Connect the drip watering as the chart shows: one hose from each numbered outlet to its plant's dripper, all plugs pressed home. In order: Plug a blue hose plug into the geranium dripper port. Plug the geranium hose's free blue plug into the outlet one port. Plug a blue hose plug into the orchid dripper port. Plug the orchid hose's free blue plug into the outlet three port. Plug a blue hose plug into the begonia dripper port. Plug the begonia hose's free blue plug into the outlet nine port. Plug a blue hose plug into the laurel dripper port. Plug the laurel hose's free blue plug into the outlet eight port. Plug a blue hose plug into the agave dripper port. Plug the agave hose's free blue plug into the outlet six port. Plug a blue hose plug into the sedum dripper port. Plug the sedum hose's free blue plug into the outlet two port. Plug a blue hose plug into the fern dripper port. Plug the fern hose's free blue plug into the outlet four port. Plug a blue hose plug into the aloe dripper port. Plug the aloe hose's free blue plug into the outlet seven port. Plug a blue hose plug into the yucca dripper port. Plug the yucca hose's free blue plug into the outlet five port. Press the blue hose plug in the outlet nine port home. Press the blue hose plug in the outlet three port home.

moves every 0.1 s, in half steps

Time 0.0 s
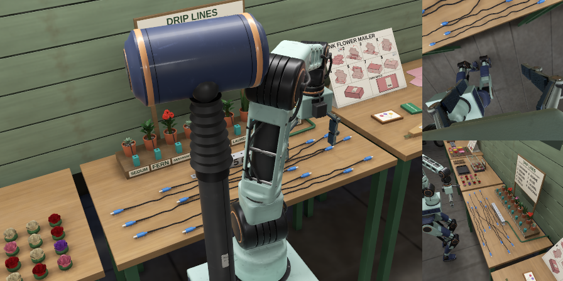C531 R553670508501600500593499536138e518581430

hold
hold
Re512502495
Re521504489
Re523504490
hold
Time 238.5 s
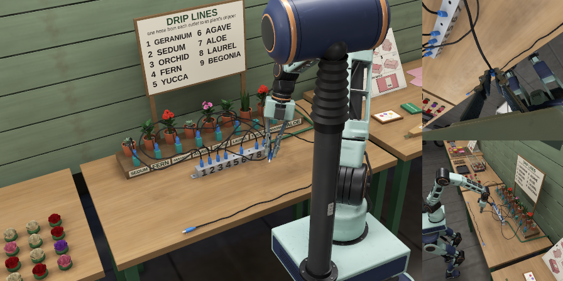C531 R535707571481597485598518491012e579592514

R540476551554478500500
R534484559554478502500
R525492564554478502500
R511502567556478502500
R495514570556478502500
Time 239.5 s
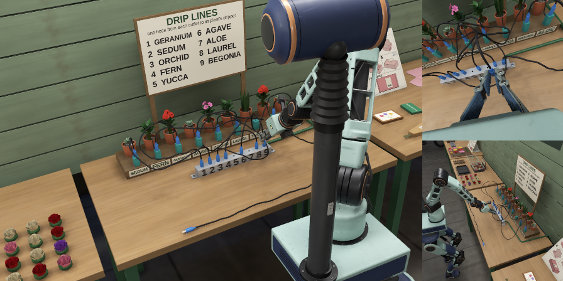C531 R530715604466568564589502546012e581594517

R439552542508498501500
R453542541
R467532534
R483518519
R494506506500500500500
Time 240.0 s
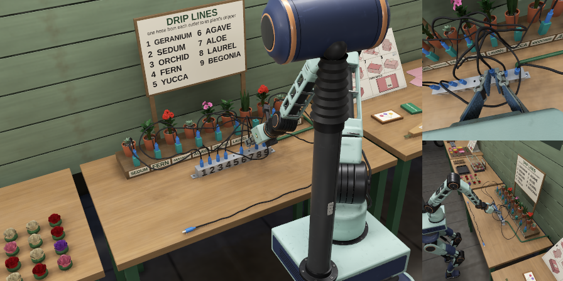C531 R519725613465566566589500547012e574604531

hold
hold
hold
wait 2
R500508500
R500514498
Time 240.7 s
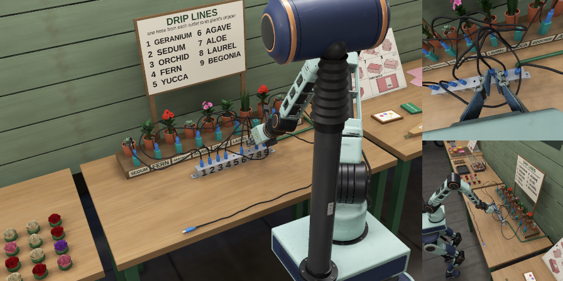C531 R519725613465566567589500547012e573604532

R500516500
R500516498
R500518498498500498500
R500522498
R500526496496500498500
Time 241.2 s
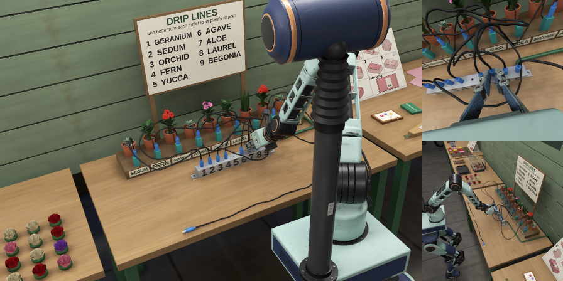C531 R519729613465566567589499547012e573607535

R500528496494500498500
R502530496
R502534494492500497500
R502526494
R500524496492500497500
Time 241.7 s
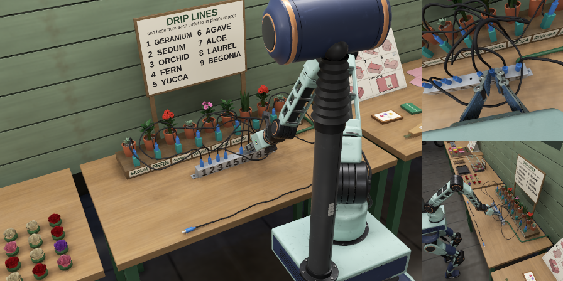C531 R519731613465565567589499547012e573608536

R500514498494500500500
R500502500498500500500
R500500500498500500500
hold
hold
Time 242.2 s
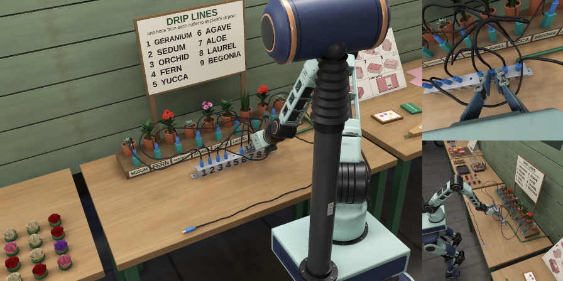C531 R519731613465566567589500547012e573608536

R500500500500500500510
R500500500500500500509
hold
hold
hold
hold
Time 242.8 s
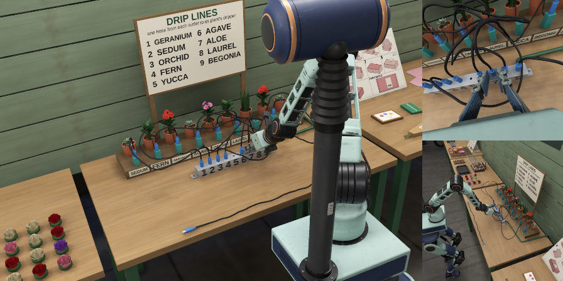C531 R519731613465566567589500547021e573608536

R507482486
R516460469
R527442454
R532434448498498498500
R538430445493488483500
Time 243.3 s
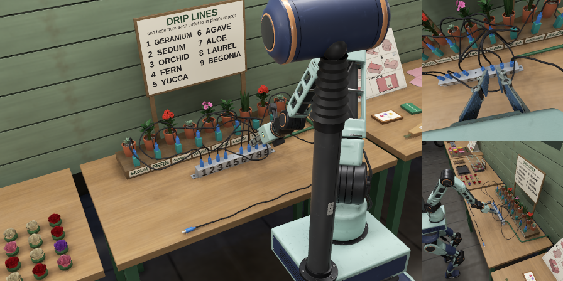C531 R525717602466567566588498548021e576597523

R544430443490476469512
R550440446487470459500
R556456452485468453500
R557470462485468453500
R561482466483468453500
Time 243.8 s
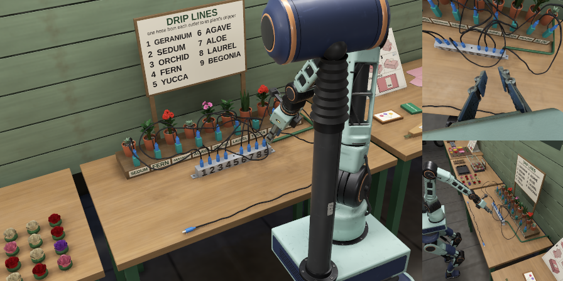C531 R540704589481585549565473571033e576584496

R560492470484466451500
R558500474486466451500
R558508476484466449500
R558512480484466449500
R559518482484466449500
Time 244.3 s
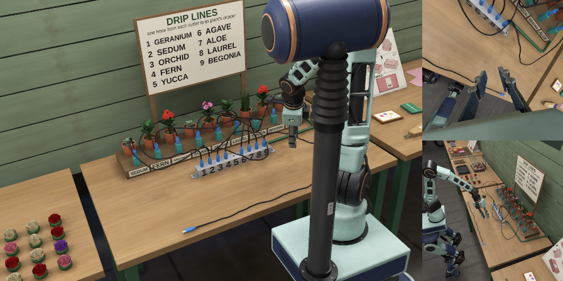C531 R556705582511594533523465591033e573584495

R557522484486466451500
R557528484486466451500
R557530484486468451500
R561534484486468451500
R563540485485468453500
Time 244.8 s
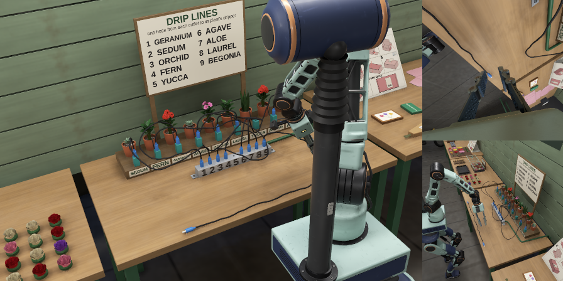C531 R573713578544585529479478595033e572587506

R567546485485468453500
R569550485487470455500
R565556489489474463500
R557558494492482475500
R542556497497492486500
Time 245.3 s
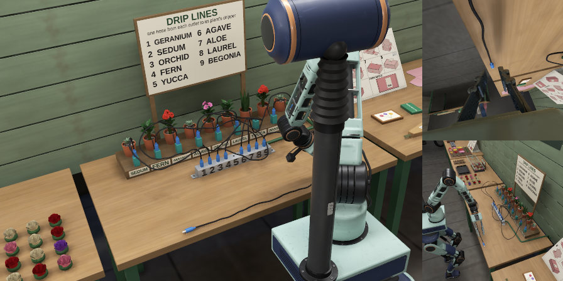C531 R590728576563570533454499589034e572598524

R526546502
R512526501500500500500
R504510500
hold
R500500500
hold
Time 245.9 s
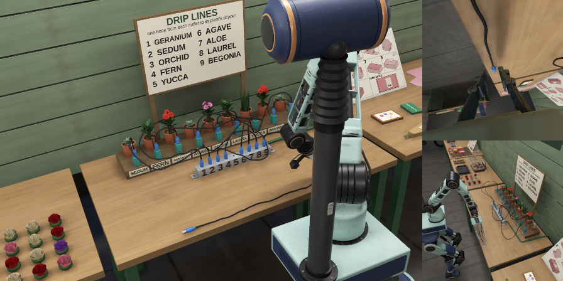C531 R592733576563570534454499589033e573602530

hold
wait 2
R515506513500506500500
R530514526500510500488
R536520525500508500500
R533518518
